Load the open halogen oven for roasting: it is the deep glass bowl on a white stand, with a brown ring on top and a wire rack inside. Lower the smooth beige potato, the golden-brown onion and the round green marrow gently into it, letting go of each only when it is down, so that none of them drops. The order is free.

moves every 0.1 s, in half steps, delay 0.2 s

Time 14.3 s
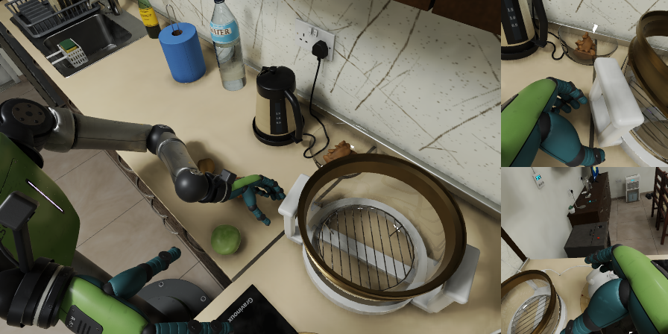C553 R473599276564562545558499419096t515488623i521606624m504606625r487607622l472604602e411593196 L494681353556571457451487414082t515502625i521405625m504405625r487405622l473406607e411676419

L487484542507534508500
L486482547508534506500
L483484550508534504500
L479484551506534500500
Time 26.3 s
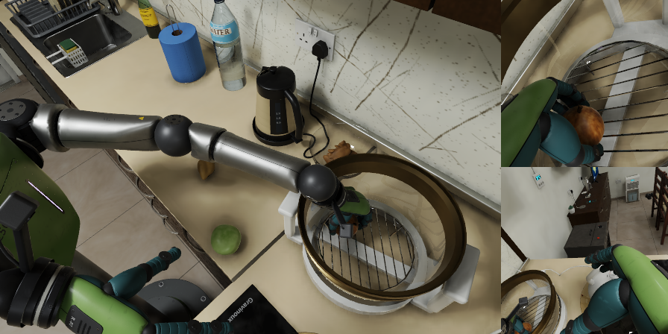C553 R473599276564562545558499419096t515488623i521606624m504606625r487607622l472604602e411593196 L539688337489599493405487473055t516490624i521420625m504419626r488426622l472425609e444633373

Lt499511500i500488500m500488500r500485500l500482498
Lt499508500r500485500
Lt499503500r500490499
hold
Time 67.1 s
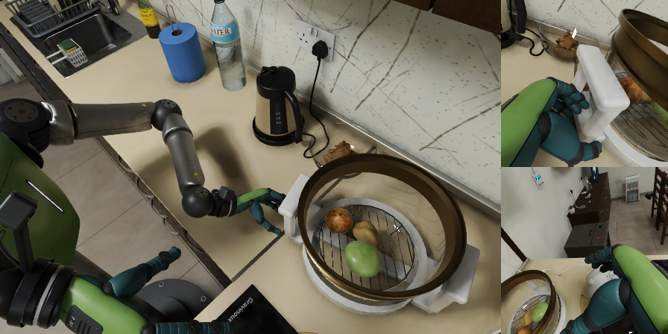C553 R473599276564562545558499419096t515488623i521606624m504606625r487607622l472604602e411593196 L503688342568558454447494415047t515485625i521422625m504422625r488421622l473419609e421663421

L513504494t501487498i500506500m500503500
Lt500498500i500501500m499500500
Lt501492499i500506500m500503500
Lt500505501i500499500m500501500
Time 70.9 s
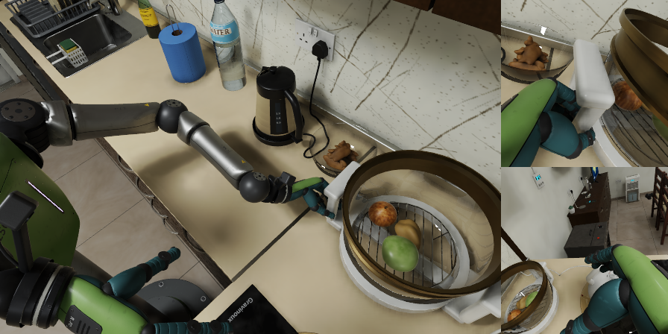C553 R473599276564562545558499419096t515488623i521606624m504606625r487607622l472604602e411593196 L535689352565557450443494418016t512469623i522440626m505436626r487433622l473441609e429656414

L519502513
hold
L510500509
L503498508500498500500i499512495m501507498r500504499
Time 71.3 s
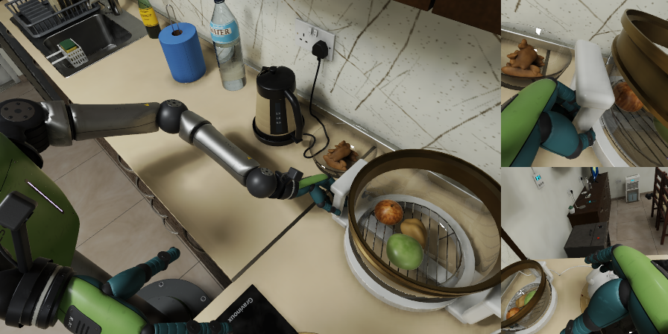C553 R473599276564562545558499419096t515488623i521606624m504606625r487607622l472604602e411593196 L539689353565557450442494419013t517469624i521443625m504438624r487435621l473441609e430656413

hold
L502498506
Lt503476491i499510496m500506498
Lt501492498i499503499m500502499r500502500
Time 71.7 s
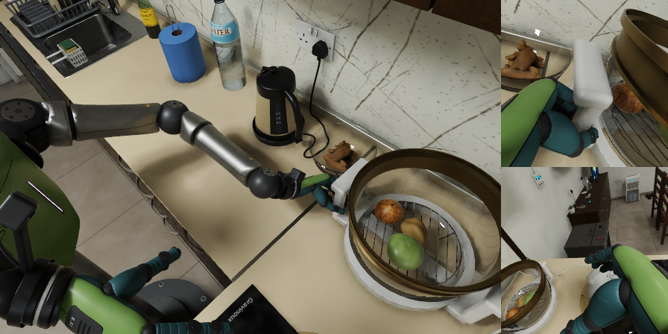C553 R473599276564562545558499419096t515488623i521606624m504606625r487607622l472604602e411593196 L539689353565558451443495418012t518468624i522443624m504438624r487434621l473441609e430656413

Lt500501500i500499500m499500500r500499500l500499500
Lt500501500i500499500m500499500l500498500
L501498502t501501500i500499500m500498500r500498500l500497500
Lt501501500i500498500m500497500r500497500l500497500
Lt500505500i500492500m500494500r500494500l500493500
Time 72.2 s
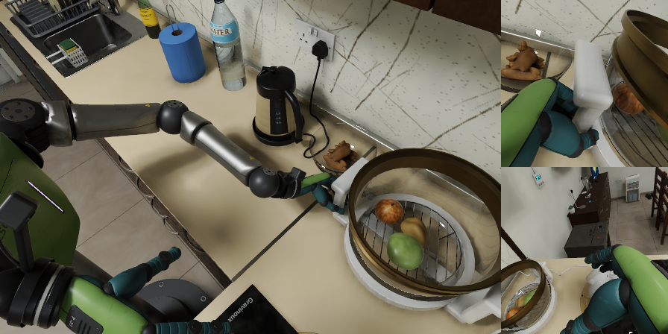C553 R473599276564562545558499419096t515488623i521606624m504606625r487607622l472604602e411593196 L539689354565558451443495418017t517471624i522441625m504437624r487433621l473439609e430656413

Lt499511500i500486501m500489501r500489500l500486500
Lt498514500i500483501m500487501r500488500l501486500
Lt498509500m500491500r500493500l500487500
Lm500496500r500498500
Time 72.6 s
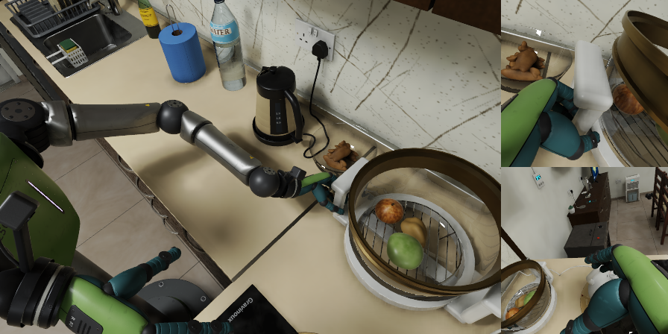C553 R473599276564562545558499419096t515488623i521606624m504606625r487607622l472604602e411593196 L539689354565558451443495418033t517478624i522431625m504428625r487425622l472429609e430656413

Lr500501500
hold
Li499499500
L496500501
L478494510
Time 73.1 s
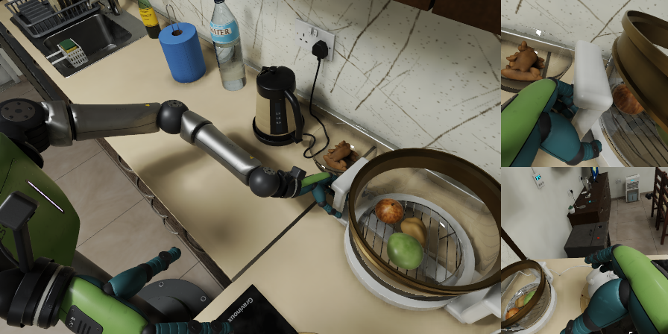C553 R473599276564562545558499419096t515488623i521606624m504606625r487607622l472604602e411593196 L539689354565558451443494418048t515485624i522422626m504422625r487421621l472419609e430656413

L456488521e479494543
L439480527e471490558
L427472529503502501500e465488565
L422460526506502504500e464480563
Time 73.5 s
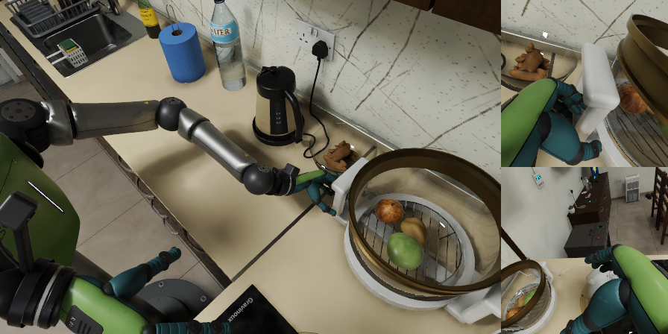C553 R473599276564562545558499419096t515488623i521606624m504606625r487607622l472604602e411593196 L531686358566558451443495418048t515485624i521422626m504422625r487421621l472419609e426655421

L420448521506504506500t500502500i500497500m500497500r500498500l500497500e469472557
L423440516509504508500t500508500i500492500m500492500r500492500l500491500e474466549
L427438514511504509500t500513500i500487500m500486500r500487500l500490499e479462543
L432440511510506509500t500513500i500487500m500487500r500487500l501491498e481464536
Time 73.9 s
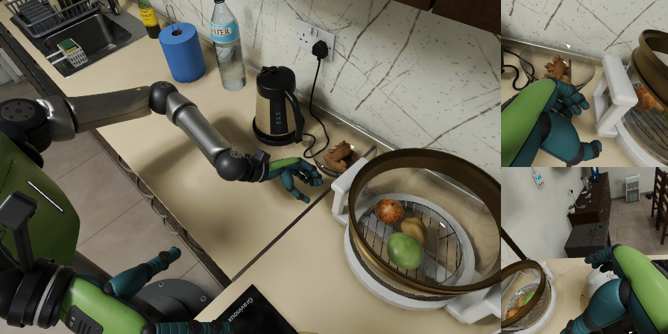C553 R473599276564562545558499419096t515488623i521606624m504606625r487607622l472604602e411593196 L513676363562562453442497419053t515487624i521418626m504419625r487418622l472415610e419649434

L440448510509506508500t500509500l500494498e482468529
L450458509508504506500e487474523
L462468507506502504500e491480516
L480480503
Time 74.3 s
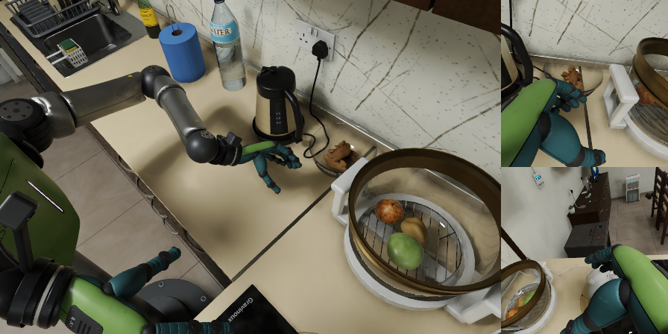C553 R473599276564562545558499419096t515488623i521606624m504606625r487607622l472604602e411593196 L500665366558569456439499420079t515500624i521406626m504406625r487406622l473406607e415642441

L494494500
hold
hold
hold
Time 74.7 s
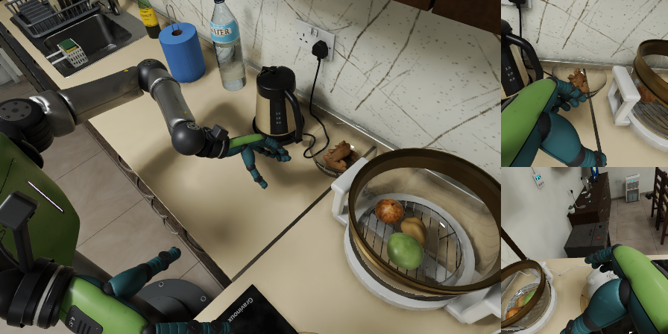C553 R473599276564562545558499419096t515488623i521606624m504606625r487607622l472604602e411593196 L497662366557570456439500421080t515501624i521406626m504406625r487405622l472406607e414641442

hold
hold
hold
hold
